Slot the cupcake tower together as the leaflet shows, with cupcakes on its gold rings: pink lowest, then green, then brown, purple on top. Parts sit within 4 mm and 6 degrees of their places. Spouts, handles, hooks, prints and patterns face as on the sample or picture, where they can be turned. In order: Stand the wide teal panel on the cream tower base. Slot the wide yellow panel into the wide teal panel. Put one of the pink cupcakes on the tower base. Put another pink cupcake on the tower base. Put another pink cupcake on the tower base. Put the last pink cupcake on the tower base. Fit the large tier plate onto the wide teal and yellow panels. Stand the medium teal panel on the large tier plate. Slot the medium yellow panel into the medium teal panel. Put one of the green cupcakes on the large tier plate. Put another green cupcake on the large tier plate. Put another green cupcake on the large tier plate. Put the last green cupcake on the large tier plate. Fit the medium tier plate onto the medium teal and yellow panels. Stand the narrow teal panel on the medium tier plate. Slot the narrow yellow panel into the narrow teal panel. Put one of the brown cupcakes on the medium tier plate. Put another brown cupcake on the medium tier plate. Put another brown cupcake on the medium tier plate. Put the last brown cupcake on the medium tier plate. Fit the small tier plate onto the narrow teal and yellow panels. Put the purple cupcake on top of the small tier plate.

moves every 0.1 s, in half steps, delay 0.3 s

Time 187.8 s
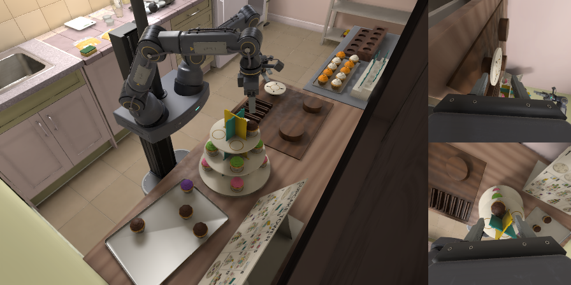C547 R526652440510599496483498401069e444604463 L572728588532521408507402480052e538648606

R428566437500538498500
R429570439500540498500
R426572437500540498500
R427568439498538498500
R426570437498540498500
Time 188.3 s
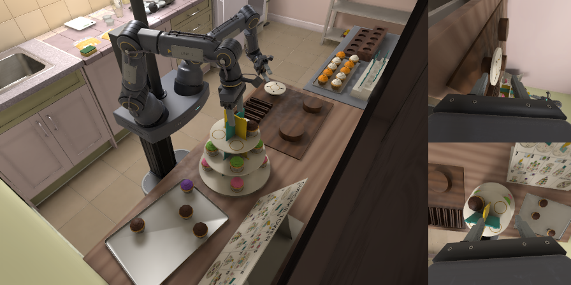C547 R509662424511599492452498412069e429599460 L572728588532521408507402480052e538648606

R427570439500540498500
R429570439500538498500
R426570437500538498500
R426570437500540498500
R427570439500540498500
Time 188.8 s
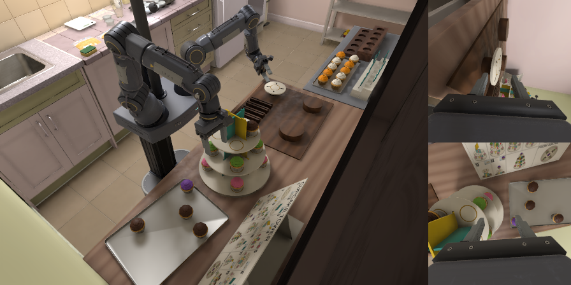C547 R491680408509599488424499435069e423599457 L572728588532521408507402480052e538648606

R429572441500538498500
R431578442498536498500
R437586447498534500500
R447594458500528500500
R461596469500520498500
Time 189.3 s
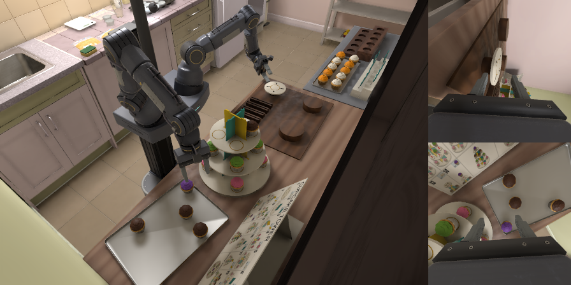C547 R473700392505599485406500465069e425603450 L572728588532521408507402480052e538648606

R476584482500512498500
R488562492
R496532499
hold
hold
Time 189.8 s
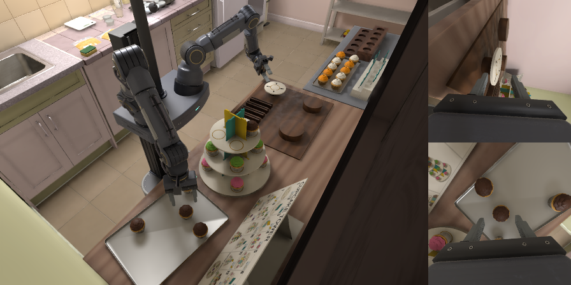C547 R463723383503599484401500484069e432612441 L572728588532521408507402480052e538648606

R498498500
R498502500
R498516500
R498530500500502500497
R496544501
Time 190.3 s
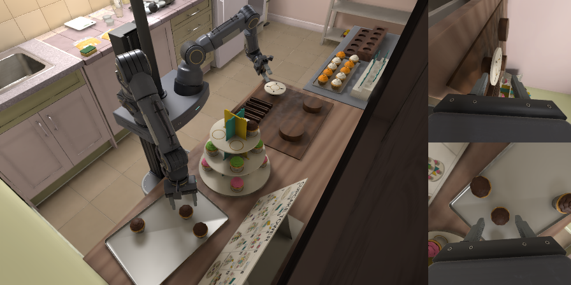C547 R463726383503599484401500484069e433612440 L571728588532521408507402480052e538648606

R496548501
R496548501
R498538500500500500497
R498522500
R498506500498500500497
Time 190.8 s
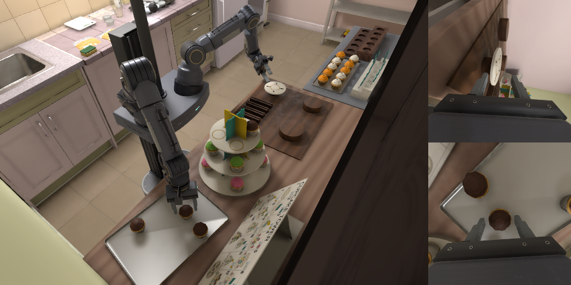C547 R463736383503599484401500485066e437618436 L572728588532521408507402480052e538648606

hold
R498498500500500500497
hold
R498500500500500500497
hold
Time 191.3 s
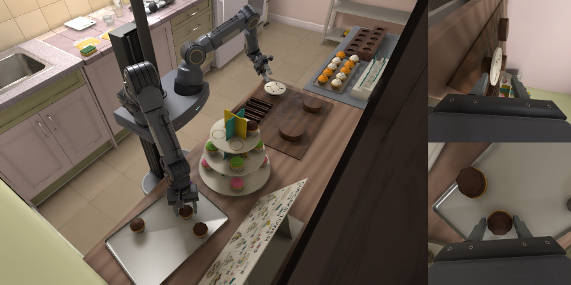C547 R463739383502599483401500485057e438619435 L571728588532521408507402480052e538648606

hold
R498500500500500500497
hold
hold
hold
R498478502
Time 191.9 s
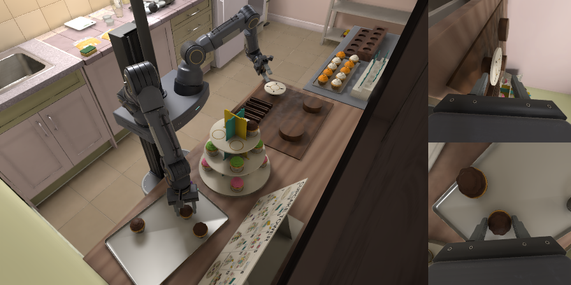C547 R463739383502599483401499485052e438619435 L571728588532521408507402480052e538648606

R504454507
R510424518500500498500
R518404527
R520392531
R521392533
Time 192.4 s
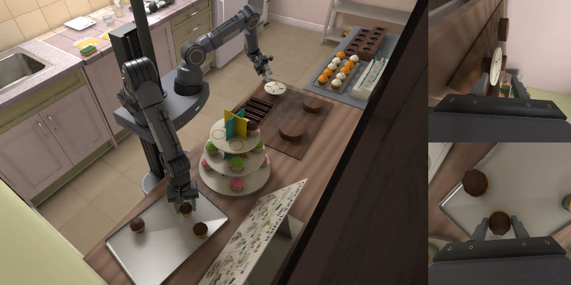C547 R464731385502599483401500485052e436614439 L572728588532521408507402480052e538648606

R519394533
R521394533
R521394535
R524392538
R527398542
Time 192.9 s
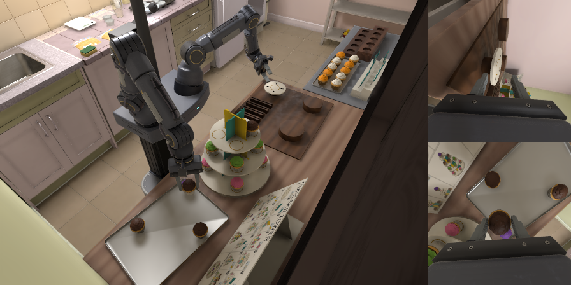C547 R469703394503598483401500485052e426602454 L572728588532521408507402480052e538648606

R532402547
R538408556
R541416561
R545422571
R547428574
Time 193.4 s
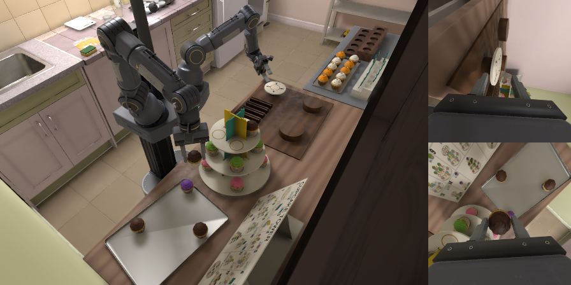C547 R477677406503598483401500485052e418596463 L572728588532521408507402480052e538648606

R550432578
R552436577
R552438579
R553438581
R551438580
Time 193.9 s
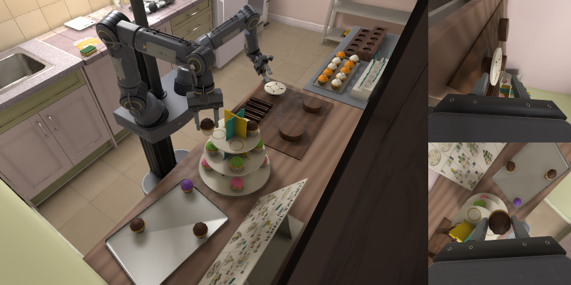C547 R490658425502598483401500485052e418594468 L572728588532521408507402480052e538648606

R551440580
R553452581e550504535
R555472583
R544522569
R530568549
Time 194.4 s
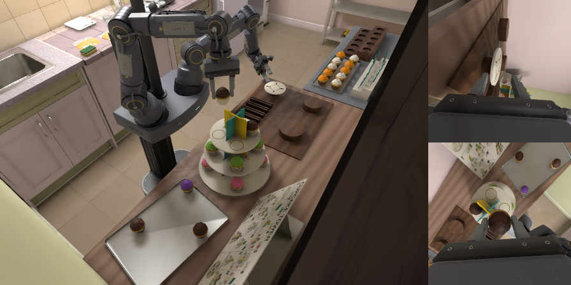C547 R505643446502599483401500485052e428595475 L572728588532521408507402480052e538648606

R514600528
R502610510
R498612500
R498608498
R496586501
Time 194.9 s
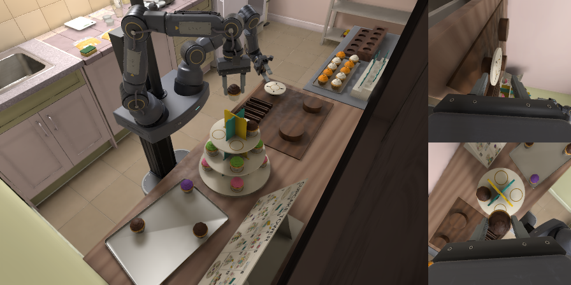C547 R512660458502598483401500485052e433596480 L572728588532521408507402480052e538647606

R496560501
R496530499
R496508499
hold
hold
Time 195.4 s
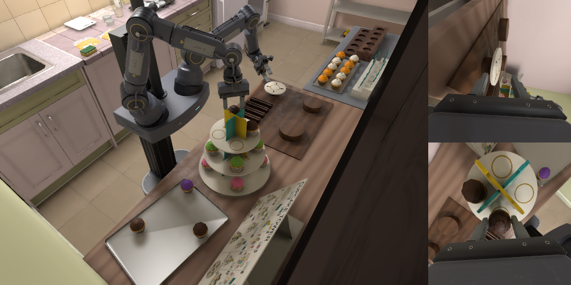C547 R512680458502599483401500485052e437597479 L572728588532521408507402480052e538648606

R496510499
R495522497
R495528497
R498522498500500500517
R496512501
hold
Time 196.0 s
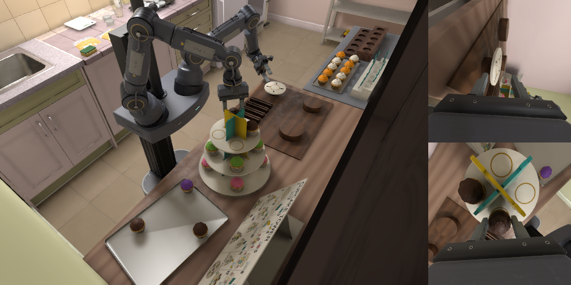C547 R512683458502599483401500485052e438597479 L572728588532521408507402480052e538648606

hold
hold
hold
R498476498
R498450502
R504422518
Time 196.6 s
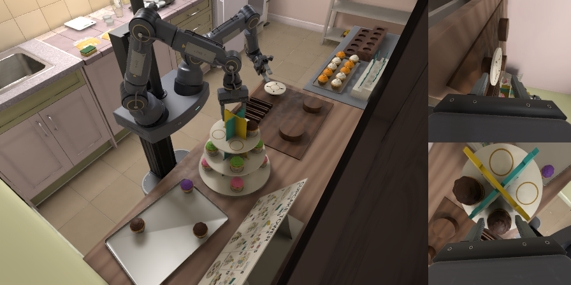C547 R512686458502599483401500485069e439598479 L572728588532521408507402480052e538648606

R500410533502500500500
R470422534504500499500
R431452522506500501500
R403492493506500501500
R396520468504500501500
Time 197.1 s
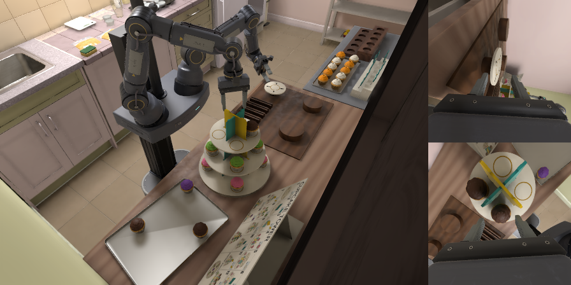C547 R512670462503599484401500485069e432595480 L572728588532521408507402480052e538648606

R398536451504500501500
R401542442504500501500
R407546433504500501500
R413546430
R418548427502500502500
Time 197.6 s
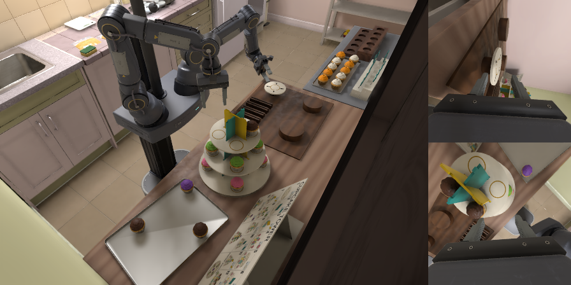C547 R489671456502599488401500485069e410593472 L572728588532521408507402480052e538648606

R422548424502500502500
R425550421
R427550421502500500500
R427550419
R429550418502500500500
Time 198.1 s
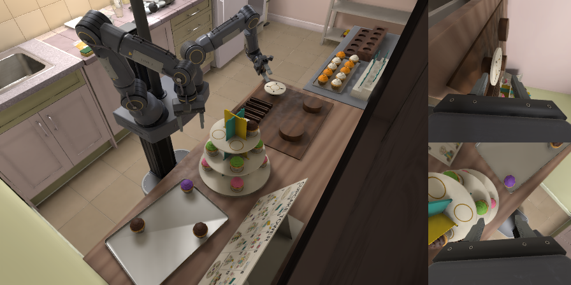C547 R468684437501600491401500485069e399594467 L572728588532521408507402480052e538648606

R429552418
R433552418500500502500
R432552416500500502500
R434552415502500500500
R432552414
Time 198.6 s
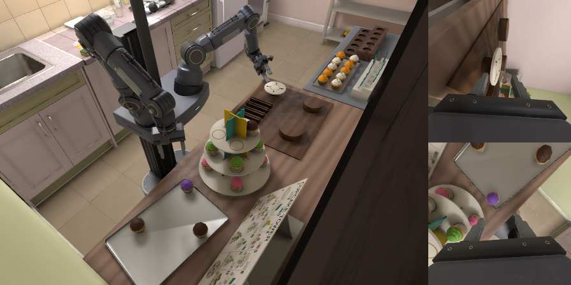C547 R450698416501600493401500484069e404595463 L572728588532521408507402480052e538648606

R434552415500500500500
R436552415500500500500
R436554415
R436552415502500500500
R437550421
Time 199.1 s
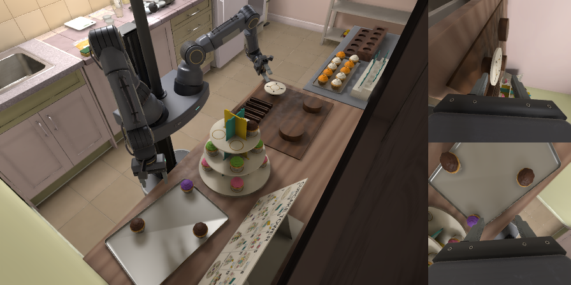C547 R433712393501600495401500485069e415602449 L571728588532521408507402480052e538648606

R448542435
R462530452e506538460
R481512475e508520480
R493502493e505506493
hold
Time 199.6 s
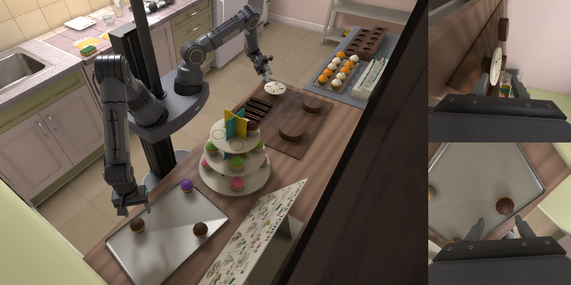C547 R419725373501600496401501485069e418614433 L571728588532521408507402480052e538648606

hold
hold
hold
R500498500
R500498502
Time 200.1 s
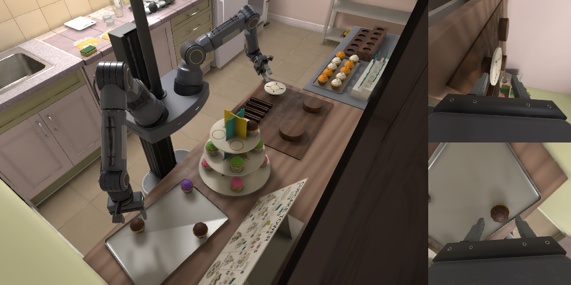C547 R418726371501600496401500485069e418615432 L571728588532521408507402480052e538648606

hold
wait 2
R498516500
R498532500500500502497
R498546500
R498550500
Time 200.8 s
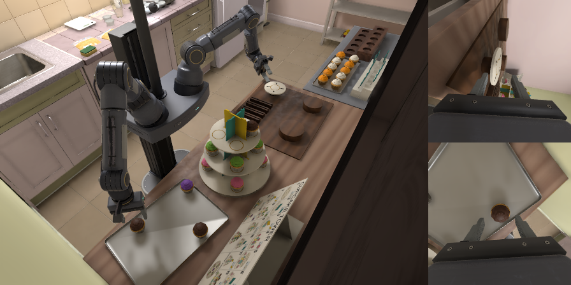C547 R418726371501600496401500485069e418615432 L571728588532521408507402480052e538648606

R496548501
R498538500500500498497
R498522500
R498508500500500500497
hold
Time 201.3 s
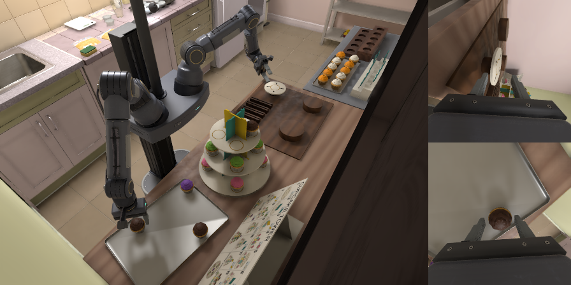C547 R418737371500600496401499485063e420622426 L571728588532521408507402480052e538648606

R498498500500500500497
hold
R498498500500500500497
hold
hold
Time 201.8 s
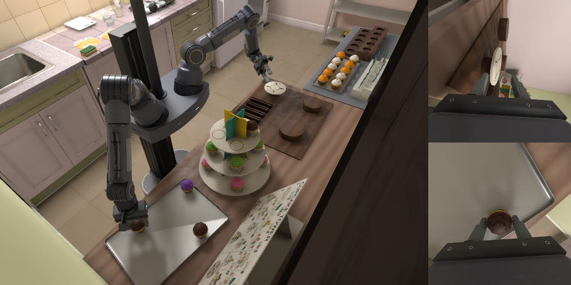C547 R418739371500600496401500485057e420622425 L571728588532521408507402480052e538648606

hold
R500498500500500500497
R500498500500500500496
R498500500
hold
hold
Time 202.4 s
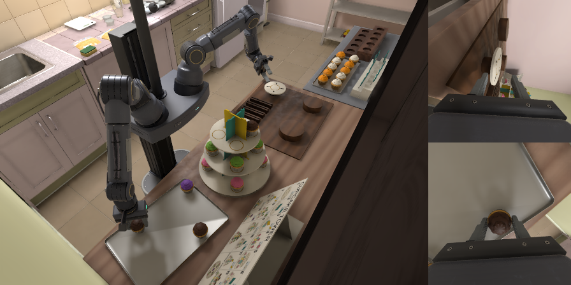C547 R418739371500600496401499485052e420622425 L571728588532521408507402480052e538648606

hold
hold
hold
R498500500500500498500
hold
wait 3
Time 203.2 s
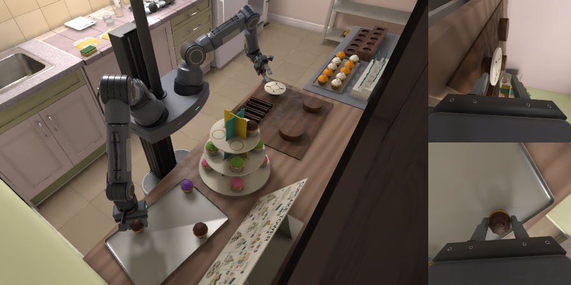C547 R418739371501600496401500485050e420622425 L571728588532521408507402480052e538648606

R496500501
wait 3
R505482507
R519462513
R544444526
R565436538
R576432546
R581430547
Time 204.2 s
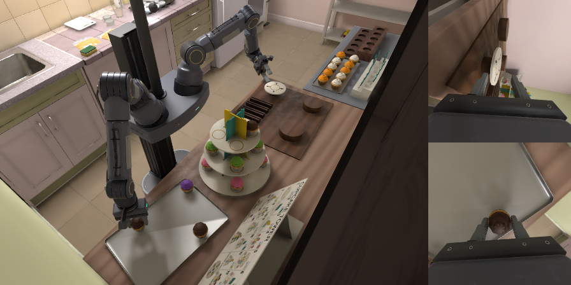C547 R420734373501600496401500485050e421617430 L571728588532521408507402480052e538648606

R578430546
R578430544
R578430546500500500500
R579432548
R579430548
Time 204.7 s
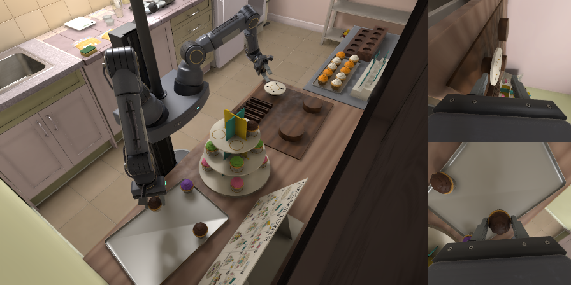C547 R440717385501600496401500485050e425606445 L572728588532521408507402480052e538648606

R578432546
R580430545
R576432544
R578432546
R581434547
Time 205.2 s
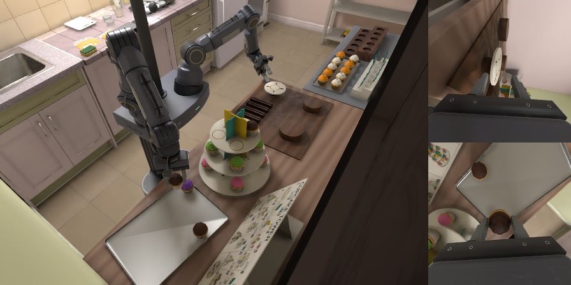C547 R461699397501600496401500485050e425600457 L572728588532521408507402480052e538648606

R585442550
R590452551e542502526
R594464553
R594478553
R595492557
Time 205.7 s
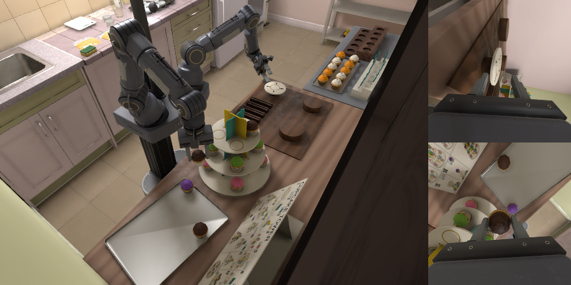C547 R483682410500600496401500485050e431598465 L571728588532521408507402480052e538648606

R593502555
R574508542
R553508530
R524504516
R505500505
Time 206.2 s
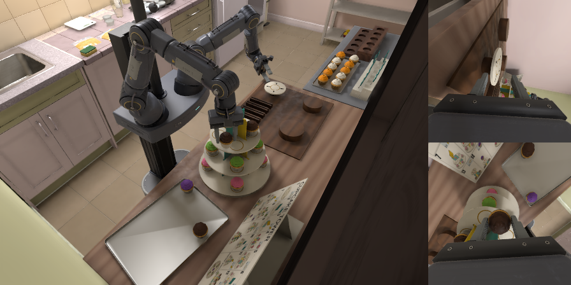C547 R508679424500600496401500485050e446603469 L572728588532521408507402480052e538648606

hold
hold
hold
hold
R496498499
R495498497
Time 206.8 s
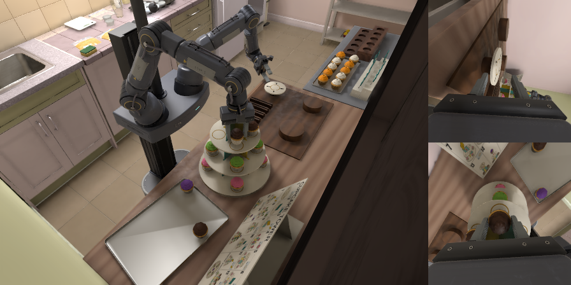C547 R513680427501600496401500485050e448604470 L572728588532521408507402480052e538648606

hold
R496498499
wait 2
R496512499
R498524498
R498528498
R498522498500500500519
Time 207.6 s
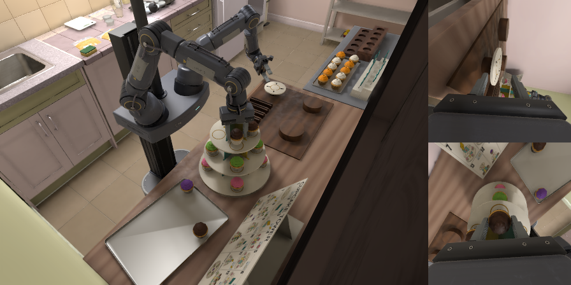C547 R513681427501600496401500485050e448604470 L572728588532521408507402480052e538648606

R496512499
hold
hold
hold
hold
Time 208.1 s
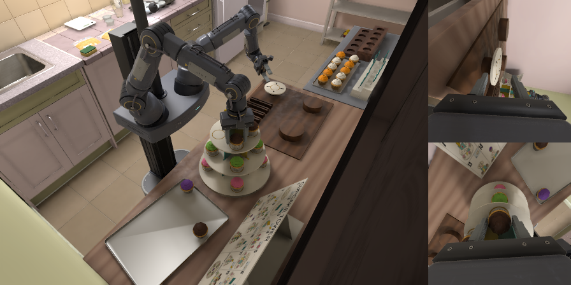C547 R513686426500600496401500485062e449605469 L572728588532521408507402480052e538648606

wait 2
R496476501
R496450501500498498500
R498422498500488498500
R495410495498476498500
R486432478498468498500
R474468460497464496500
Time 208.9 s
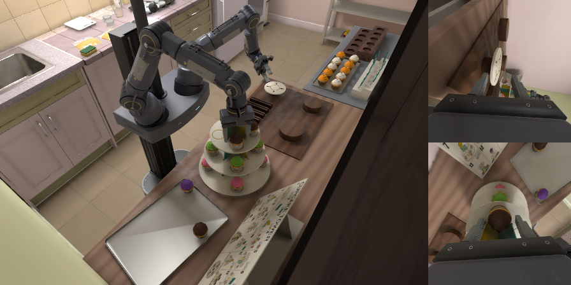C547 R513679427501600496401500484069e447603470 L572728588532521408507402480052e538648606

R463504438497462496500
R455530427497460496500
R449548420497460496500
R447558417497462496500
R444562413495460497500
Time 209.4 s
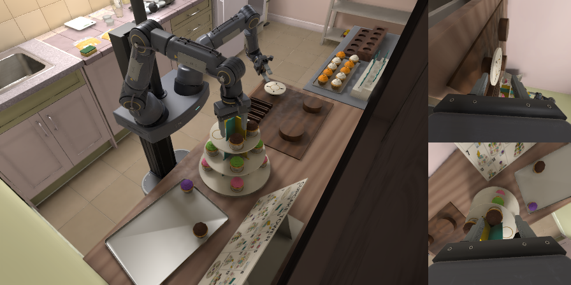C547 R508669417505600494411502454069e440602463 L572728588532521408507402480052e538648606

R444562413495460497500
R444564415497460496500e497526452
R449568420497462496500e500530449
R451574420495460497500
R455578427495460497500
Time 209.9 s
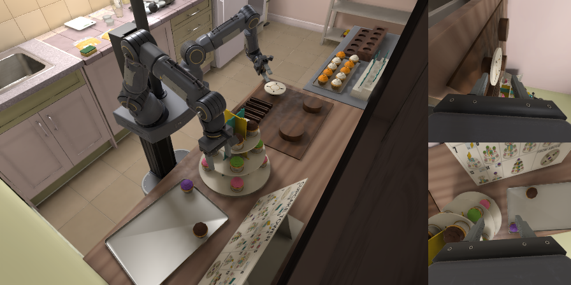C547 R495685395510599494433502426069e436606451 L572728588532521408507402480052e538648606

R458584435497460496500
R459592439497460496500
R462594444497462496500
R468590449495464497500
R474576460495470497500
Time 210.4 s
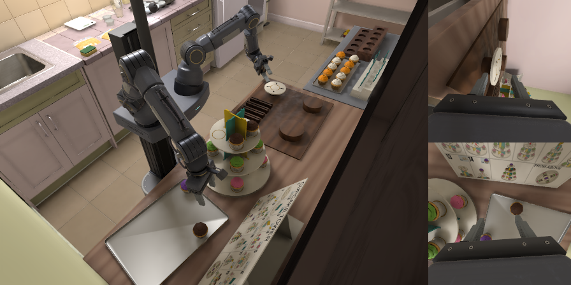C547 R484706376514599497463502407069e435617435 L572728588532521408507402480052e538648606

R480554473498478498500
R489526488
R495508495500496500500
hold
hold
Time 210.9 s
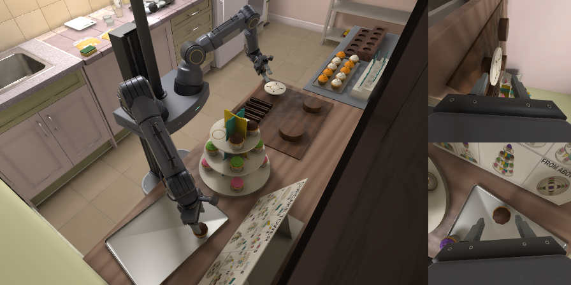C547 R477725365517599498489500401069e434628425 L571728588532521408507402480052e538648606

hold
hold
R498498502
R500498502
R500498502
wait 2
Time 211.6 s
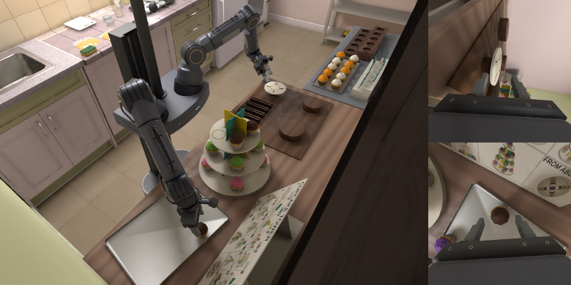C547 R477725365517599499489500401069e434628425 L571728588532521408507402480052e538648606

hold
R496514501
R496532501500500498497
R498546502
R498550502
R498548502498500500500
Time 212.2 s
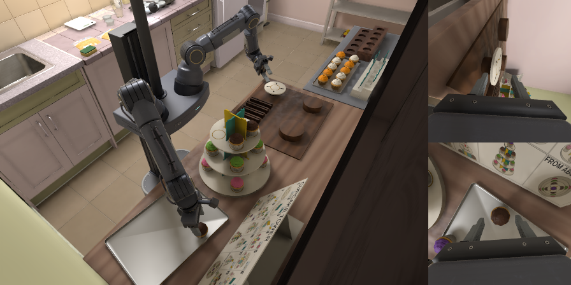C547 R477729365517599498489500401069e434630424 L571728588532521408507402480052e538648606

R498538500
R496522501500500500497
hold
R498498500500500500497
hold
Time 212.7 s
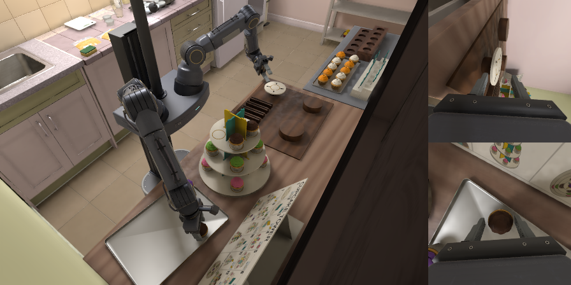C547 R477739365517599498489500401063e436635421 L572728588532521408507402480052e538648606

R498498502500500500497
hold
R498500500500500500497
hold
hold
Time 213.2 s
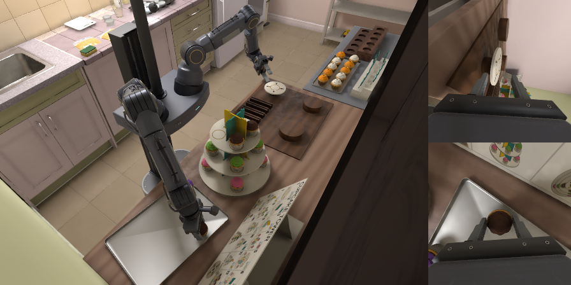C547 R477739365517599498489500401057e436635421 L571728588532521408507402480052e538648606

hold
R498500500500500500497
R498500500500500500496
hold
hold
hold
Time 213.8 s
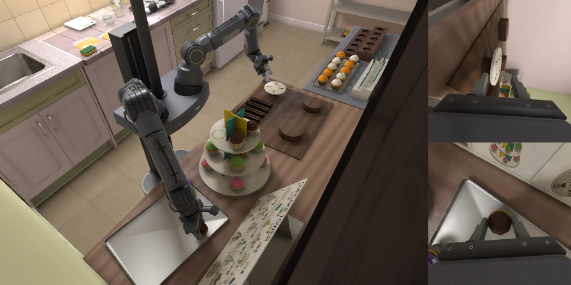C547 R477739365517599498489500401051e436635421 L571728588532521408507402480052e538648606

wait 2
R500480508
R504460518
R510436541
R516424562
R519416574
R518416578
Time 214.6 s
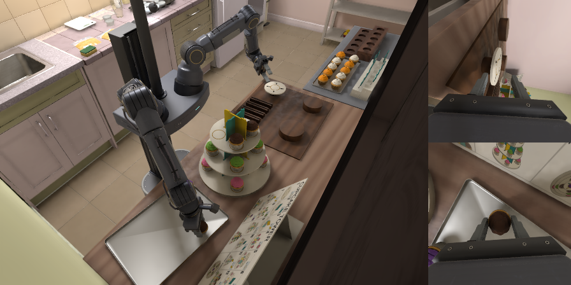C547 R478734368517599498489500401050e435629425 L571728588532521408507402480052e538648606

R518416578
R520418578
R519420574
R520416578
R517418576
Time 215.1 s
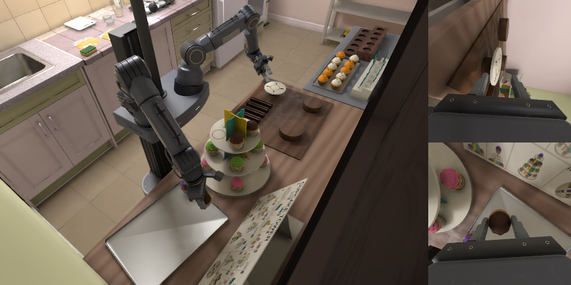C547 R483713387517599498489499401050e430611440 L571728588532521408507402480052e538648606

R517418576
R520420578
R520424582
R522436589
R523450595
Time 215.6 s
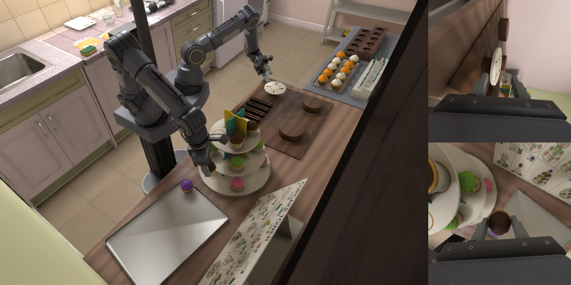C547 R488692407517599498489499401051e422600454 L572728588532521408507402480052e538648606

R526468601
R523486597
R518500580
R514506558
R506506529
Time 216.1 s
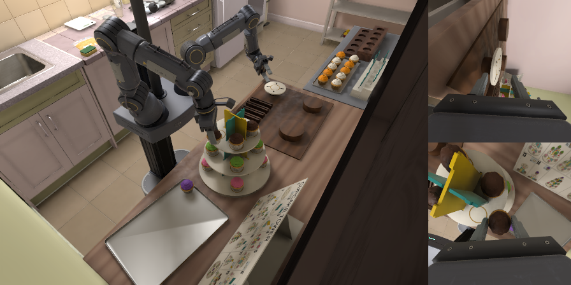C547 R494679432517599498489499401051e416596463 L572728588532521408507402480052e538648606

hold
hold
hold
hold
hold
